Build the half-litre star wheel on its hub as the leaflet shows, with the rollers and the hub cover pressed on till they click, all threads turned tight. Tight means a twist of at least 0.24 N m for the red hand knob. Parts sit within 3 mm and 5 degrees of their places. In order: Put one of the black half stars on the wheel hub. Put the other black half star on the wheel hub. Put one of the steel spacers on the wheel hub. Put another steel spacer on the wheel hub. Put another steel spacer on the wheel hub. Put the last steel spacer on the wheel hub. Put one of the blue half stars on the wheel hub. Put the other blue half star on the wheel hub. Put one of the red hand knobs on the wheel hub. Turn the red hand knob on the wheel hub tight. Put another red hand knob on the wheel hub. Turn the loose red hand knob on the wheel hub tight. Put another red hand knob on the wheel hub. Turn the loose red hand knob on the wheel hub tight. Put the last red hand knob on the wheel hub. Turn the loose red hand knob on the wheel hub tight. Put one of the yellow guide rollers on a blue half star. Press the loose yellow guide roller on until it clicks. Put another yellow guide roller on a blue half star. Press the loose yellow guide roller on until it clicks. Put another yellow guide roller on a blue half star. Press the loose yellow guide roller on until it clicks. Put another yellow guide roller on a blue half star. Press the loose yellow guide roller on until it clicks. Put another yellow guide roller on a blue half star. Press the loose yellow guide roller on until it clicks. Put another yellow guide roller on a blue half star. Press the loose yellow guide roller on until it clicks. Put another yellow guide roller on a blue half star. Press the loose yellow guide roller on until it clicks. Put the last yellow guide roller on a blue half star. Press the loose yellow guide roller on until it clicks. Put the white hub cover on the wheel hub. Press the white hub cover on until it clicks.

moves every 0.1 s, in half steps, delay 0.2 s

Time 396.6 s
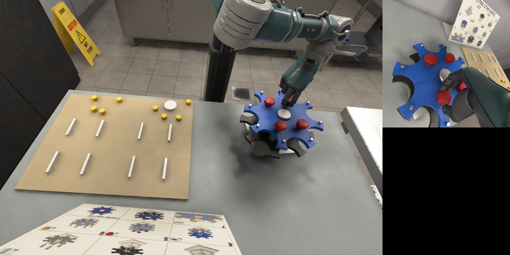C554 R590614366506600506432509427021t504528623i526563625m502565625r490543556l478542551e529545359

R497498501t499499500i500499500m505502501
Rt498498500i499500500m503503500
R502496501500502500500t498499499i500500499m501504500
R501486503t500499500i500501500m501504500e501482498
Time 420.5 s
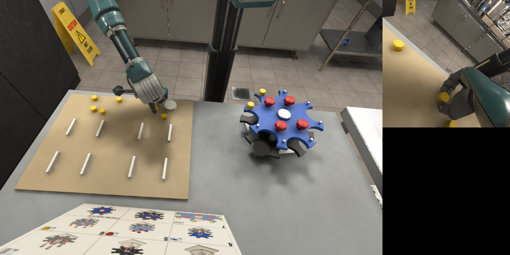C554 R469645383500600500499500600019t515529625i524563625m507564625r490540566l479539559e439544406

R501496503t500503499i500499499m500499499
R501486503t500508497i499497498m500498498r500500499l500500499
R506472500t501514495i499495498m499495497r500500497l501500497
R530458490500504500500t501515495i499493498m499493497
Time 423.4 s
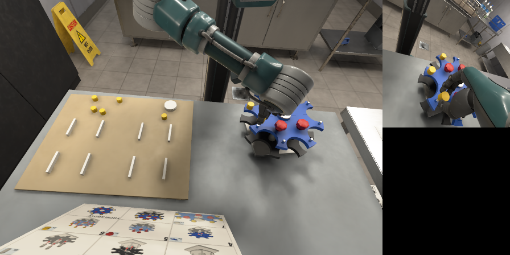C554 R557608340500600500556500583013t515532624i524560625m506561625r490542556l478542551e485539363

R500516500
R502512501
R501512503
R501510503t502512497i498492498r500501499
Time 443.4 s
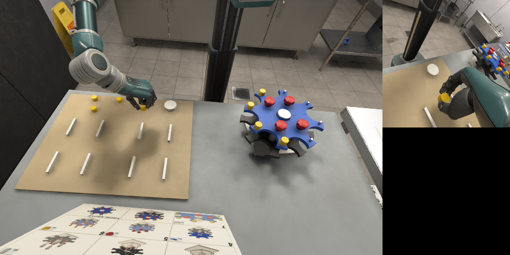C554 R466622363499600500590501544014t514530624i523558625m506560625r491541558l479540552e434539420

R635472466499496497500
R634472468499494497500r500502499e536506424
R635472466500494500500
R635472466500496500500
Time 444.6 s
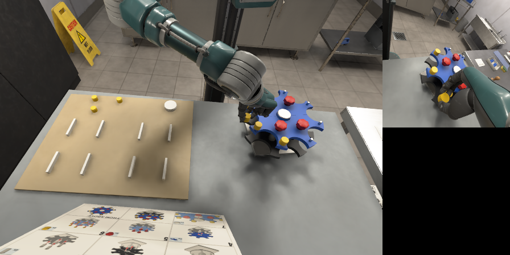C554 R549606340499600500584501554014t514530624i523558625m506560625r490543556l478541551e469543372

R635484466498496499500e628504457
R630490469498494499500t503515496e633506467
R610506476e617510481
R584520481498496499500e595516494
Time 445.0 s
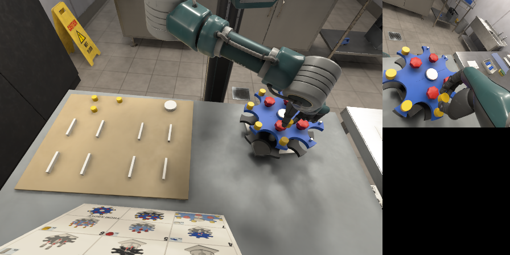C554 R577603332499600501582500557014t514530624i523558625m506560625r490543556l478541551e494543361

R547528490e561516498
R519530496
R502520501
hold
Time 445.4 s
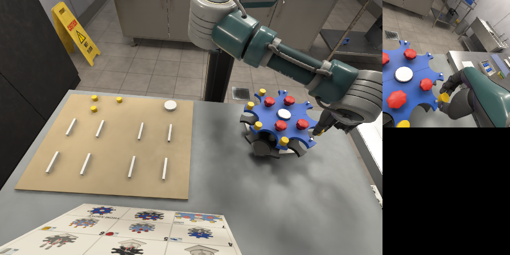C554 R596606328499600501581500559014t515530624i523558625m506560625r490543556l478541551e514546358

hold
hold
R503506503501500498500
R501514503503500499500
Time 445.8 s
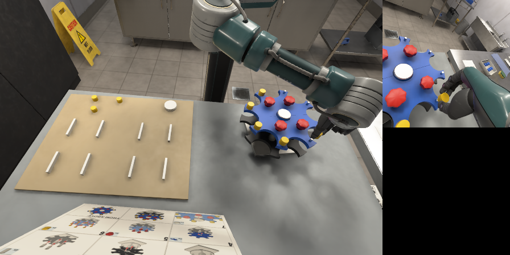C554 R595608328500600500581500559014t515530624i523558625m506560625r490543556l478541551e515547358

R501516503
R501512503
R501510503
R501510503
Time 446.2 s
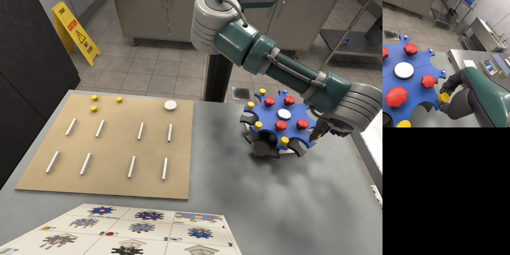C554 R596611328500600501581499559014t515530624i523558625m506560625r490543556l478541551e515549358

R503510503
R503510503
R501510503
R501512503
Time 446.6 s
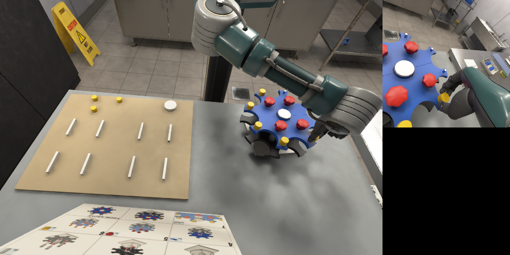C554 R596614328500600501581499559014t515530624i523558625m506560625r490543556l478541551e516550359

R501510503
R501506503
R501502503
hold
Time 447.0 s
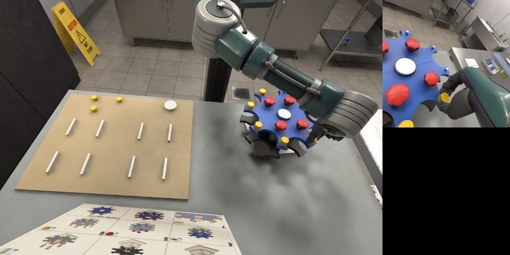C554 R596616328500600501581499559013t515530624i523558625m506560625r490543556l478541551e516551359

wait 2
Rt502511497i499494498m500496498
Rt501504499i500498499m500499499
R503498503t500499500i500501500m500501500
R503496503t500499500i500501500m500501500
R501486503t500498500i500502500m500502500
R502474505t500498500i500502500m500502500
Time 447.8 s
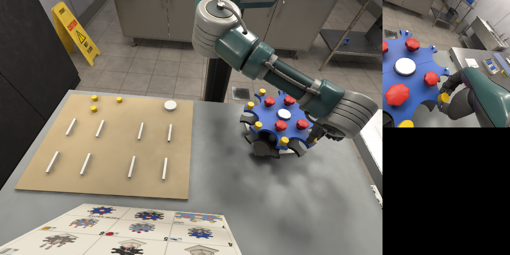C554 R596615328500600501581499559017t515528625i524559626m506561625r490543556l478541551e516551359

R506468507501500496500t500495500i500507500m500506500r500499501l500499501
R511470511505500491500t500495500i500510500m500507500r500500503l501498503
R518482513509500487500t500497500i500508500m500506500r500499504l500498505
R522494515511500483500r500497504l500499503
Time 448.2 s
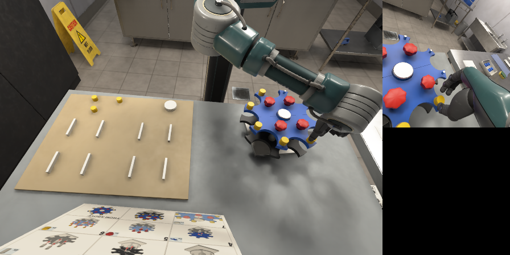C554 R596611328502600502581497559025t515525625i524564625m506565625r490542557l478541552e516550359

R517506513507500488500t500501500r500498505l500500502
R508514507r500499505l501500502e505512504
R503522503r500500504e510506502
R501528503l500500502
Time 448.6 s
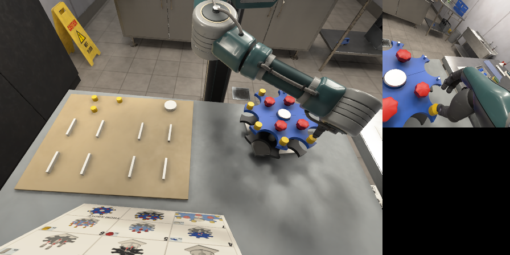C554 R600610330511599508580486559031t515523625i524570626m506570625r490540562l478539556e515553359

R500536504l500500502
R502544505502500501500r500500501
R502544505t500496501l501500502
Rt500494502
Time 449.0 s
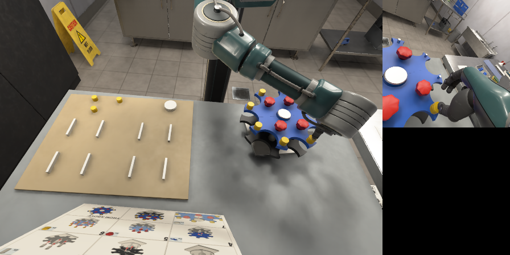C554 R600612330511599507580487558027t515528623i524570626m506570625r490540565l478539558e516553359

Rt499492503
Rt499490503
R503538510t498485503i500504500m500504500
R503526510t498481503i500506500m500507500
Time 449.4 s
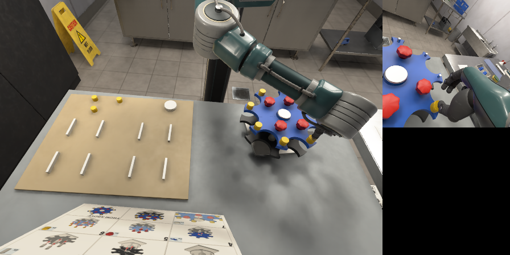C554 R600612329511599507580488558025t516529622i524570626m506570625r490540566l479539560e517553359

R502508507t498479503m500506500
R496472505t498480502
R485440505t498481501e468468494
R464426516501498498500t499496500
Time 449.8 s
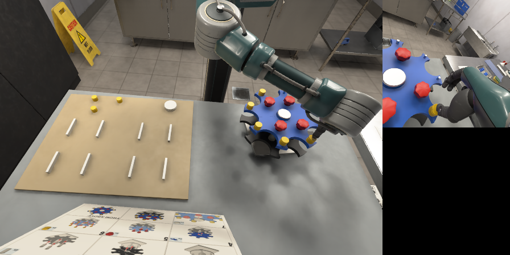C554 R601611331510599508580488559041t516520625i524575626m506576625r490540566l479539560e518553359

R437442531t500507499
R404472543500496500500t501511499
R381494547499494502500e379494526
R371512551499494504500e377496536
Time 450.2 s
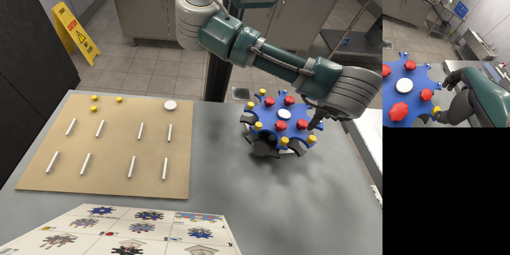C554 R591599334510599508579487559050t514511625i524576626m506576625r490540566l479539560e506547359

R371518551499494504500e385498544
R370524553499494502500e387506555
R369526550499494502500e395504560
R368528552499494504500e401498567
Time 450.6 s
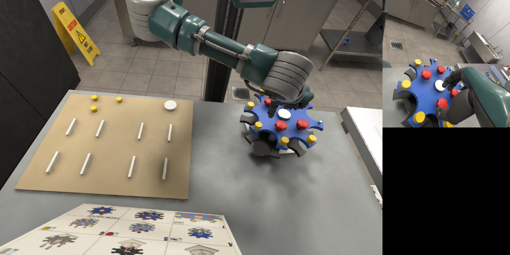C554 R564601344509599506577489563044t515517624i524576626m506576625r490540566l479539560e481546366

R369530550499494504500
R369532550499494504500
R369532550499494504500
R371530551499492504500
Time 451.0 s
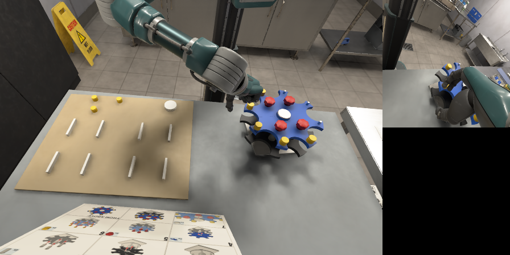C554 R536607354507600505575491566044t515517624i524576626m506576625r490540566l479539560e459546380

R371532551499492504500
R371532551
R371532551499494504500
R371534551499494504500
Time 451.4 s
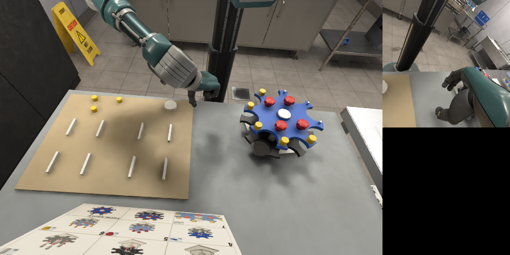C554 R509613365505600504571494570044t515517624i524576626m506576625r490540566l479539560e444545399

R372534549499494504500
R372534549499494504500
R373534552499494504500
R373536552499494504500
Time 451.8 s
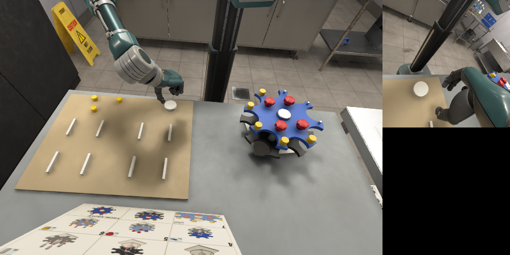C554 R482620375503600503569496572044t515517624i524576626m506576625r490540566l479539560e435541416

R372536549497494503500
R372538549497494503500
R374538550497494503500
R386540546
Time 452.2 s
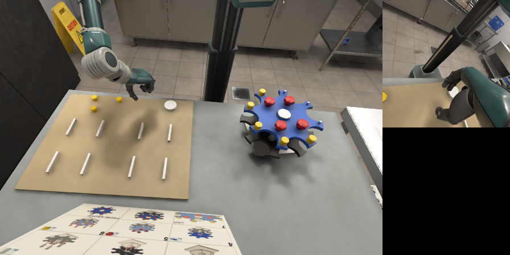C554 R454628385502600501566498575044t515517624i524576626m506576625r490540566l479539560e432536428

R403540540499496504500
R437536525499496502500
R470530512
R492518503
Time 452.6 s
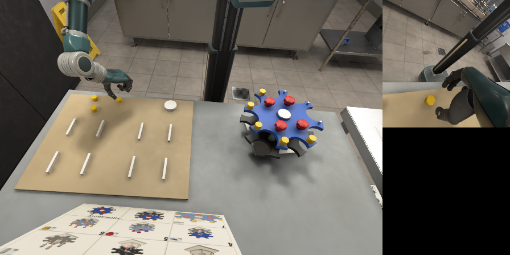C554 R431636394500600500563500577044t515517624i524576626m506576625r490540566l479539560e432535431

R499506502499500502500
hold
hold
R504508501t500502500i500497500m500498500
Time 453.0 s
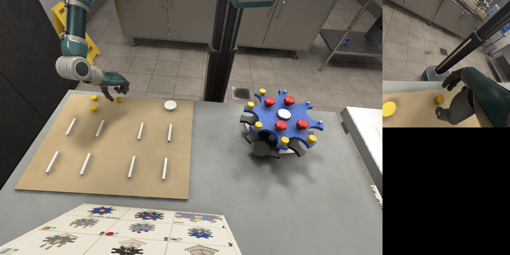C554 R429639394500600500563500578044t515517624i524576626m506576625r490540566l479539560e432536429

R504520500t500504500i500495500m500495500
R503524499i500495500
R502520501t500504500i500495500m500495500
R502510501t500504500i500494500m500495500
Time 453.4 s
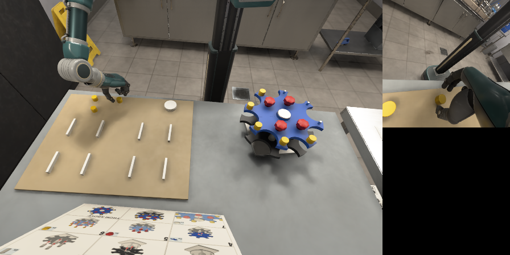C554 R429642394500600500563500578038t515519624i524572626m506573625r490540566l479539560e432537428

Ri500494500
R501498503t500504500i500494500m500495500
Rt500504500i500494500m500495500
Rt500504500i500494500
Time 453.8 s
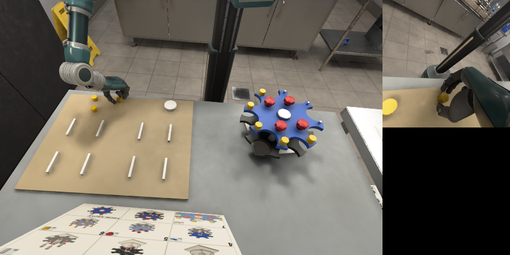C554 R429644394500600500563500578028t515523624i524565626m506568625r490540566l479539560e432539426

Rt500504500i500494500m500495500
Rt500504500i500494500m500495500
R504496501t500502500m500495500
R504484501t500499500i500499499m500498500
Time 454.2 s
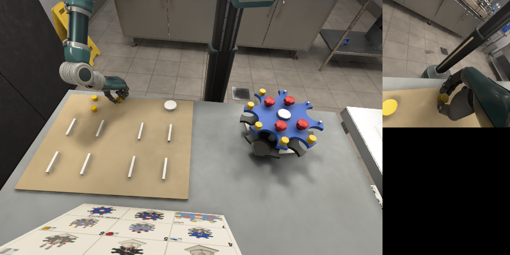C554 R429644394500600500563500578018t515528624i524559626m506562625r490540566l479539560e432539426

R510470502t500507499i499496499m500499499r500500499l500500499
R537460499t501513497i499495498m500497498r500500497l500500497
R571456495t501517495i498493497m500495497
R604454493i498492497m500494497r500500497l501500497
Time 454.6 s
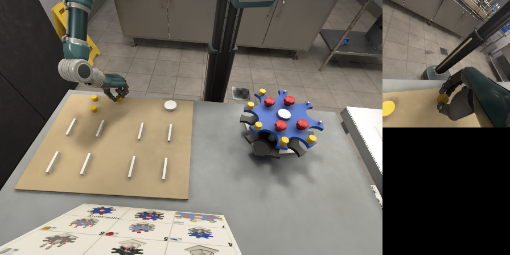C554 R430640394500600500563500578015t515528625i524557626m506560625r490540566l479539559e432537428

R626456491t501515496i498491497m499492497r500500497l501501498
R638458491r500500497l501501498
R641460490r500500497l500500498
R639462489
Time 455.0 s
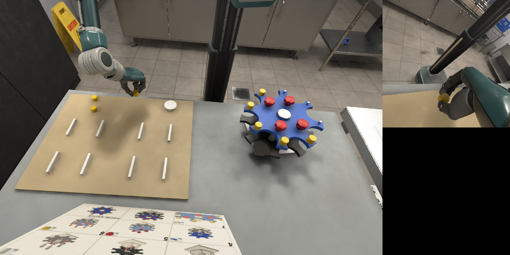C554 R452631392500600500563500578013t515530624i524556626m506560625r490540562l479540556e431533432

R639462489i499493498r500501497l500500498
R639462489
R641464490
R641464490500500500500i498493497r499501498l500501498
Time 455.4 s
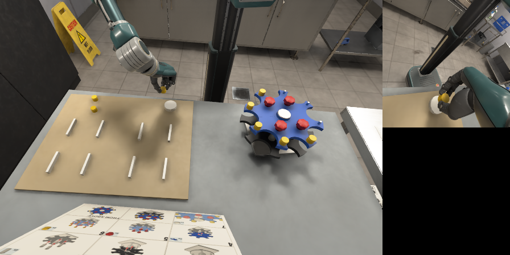C554 R481623390500600500563501578013t515530624i524555626m506560625r490540559l479540553e432536428

R641466490e530538415
R641466490
R641466490r500502499l500501499
R640466492
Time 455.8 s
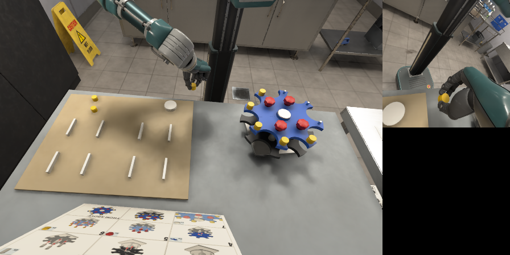C554 R510616387499600500563501578012t515530624i524555625m506560625r490541556l478541551e436543413

R640466492
R640468492e589526397
R640470492e603520400
R640470492e612516408
